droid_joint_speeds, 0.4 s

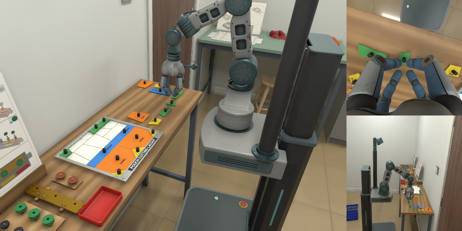R joints 91 -91 5 124 0 50 -52, 362 -161 69, 0 0 -100, 60 80 1, 21, tips 0 -20 158, 20 0 158, 0 20 157, -20 0 157. Torso joints 537. Base. Camera 66 929 634, 22 -82 -53, -96 -27 3

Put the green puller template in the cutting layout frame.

[-0.02, 0.02, 0.18, 0.10, 0.00, -0.28, 0.00, 0.87, 0.000, 0.005, 0.001, -0.006, 0.000, 0.001, 0.000, -0.006, 0.000, 0.005, 0.000, 0.001, 0.000, 0.000, 0.000, 0.000]
